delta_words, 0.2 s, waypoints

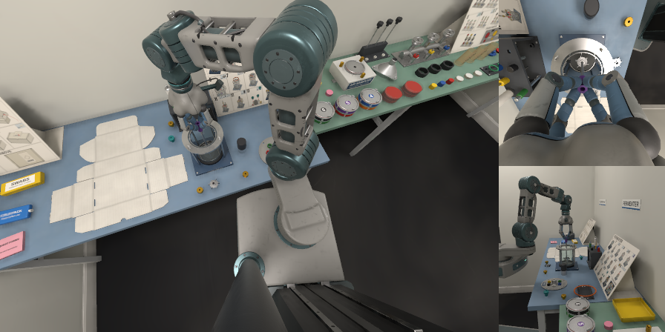R -177 522 391, 0 100 0, -44 0 -90, 12, tips 0 -14 157, 16 0 157, 0 17 157, -16 0 157. Base. Camera 757, 0 92 40, 100 0 0

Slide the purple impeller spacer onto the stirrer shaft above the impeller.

R down 26 tipaway 0 close 12t500506497i492500496m500490496r508500496
